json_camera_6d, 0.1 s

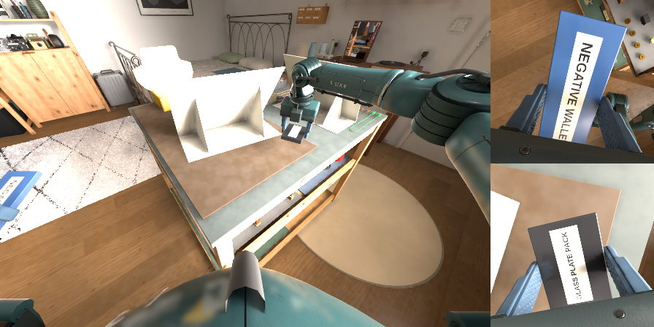R 183 -117 602, 10 60 79, 89 30 -35, 72. L -440 85 277, 0 54 84, 100 1 0, 59. Base. Head 0 42. Camera 410, 0 -74 -67
{"right": {"position": [0.183, -0.117, 0.602], "rotation": [0.449, -0.737, 0.505, 0.888, 0.304, -0.346], "gripper": 0.072}, "left": {"position": [-0.440, 0.085, 0.277], "rotation": [0.006, -0.841, 0.541, 1.000, 0.008, 0.001], "gripper": 0.059}, "base": [0.000, 0.000, 0.000], "head": [0.001, 0.732]}

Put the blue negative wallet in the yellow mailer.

{"right": {"position": [0.202, -0.127, 0.557], "rotation": [0.422, -0.747, 0.514, 0.902, 0.286, -0.325], "gripper": 0.064}, "left": {"position": [-0.439, 0.084, 0.277], "rotation": [0.006, -0.841, 0.541, 1.000, 0.008, 0.001], "gripper": 0.051}, "base": [0.000, 0.000, 0.000], "head": [0.001, 0.731]}
